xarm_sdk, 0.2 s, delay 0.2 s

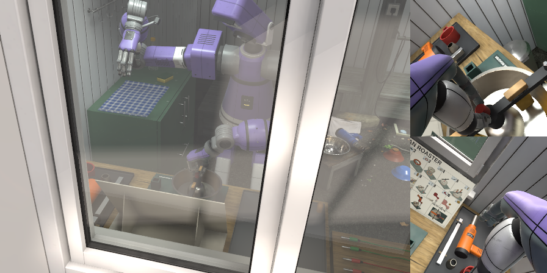R 284 -424 477, 0 0 -100, 100 0 0, 96, tips 15 -12 123, 21 106 124, 4 106 125, -13 107 122. L 401 -130 123, 2 2 -100, 13 99 2, 4, tips 16 -34 124, 16 -62 125, 6 -45 63, -10 -43 56. Base. Camera 1697 146 1087, -84 -16 -51, -22 97 5
right.set_servo_cartesian([284.4, -423.8, 476.8, 179.8, -0.2, 90.0])
right.set_gripper_position(850)
right.move_thumb(14.9, -12.0, 123.1)
right.move_index(21.1, 105.6, 124.2)
right.move_middle(4.0, 106.3, 125.3)
right.move_ring(-12.5, 106.7, 121.6)
left.set_servo_cartesian([401.1, -130.1, 123.1, 178.7, 0.9, 172.5])
left.set_gripper_position(39)
left.move_thumb(16.1, -34.1, 124.4)
left.move_index(16.2, -61.8, 125.3)
left.move_middle(6.4, -45.4, 62.8)
left.move_ring(-10.1, -43.0, 55.6)
base.move(0.0, 0.0, 0.0)

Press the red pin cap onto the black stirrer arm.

right.set_servo_cartesian([284.2, -423.7, 476.9, 179.8, -0.2, 90.0])
left.set_servo_cartesian([400.5, -129.3, 119.8, 178.8, 0.9, 172.5])
left.set_gripper_position(0)
left.move_thumb(18.6, -56.7, 115.9)
left.move_index(19.2, -39.7, 116.8)
left.move_middle(6.4, -44.4, 63.8)
left.move_ring(-10.0, -42.6, 55.9)
base.move(0.0, 0.1, 0.0)
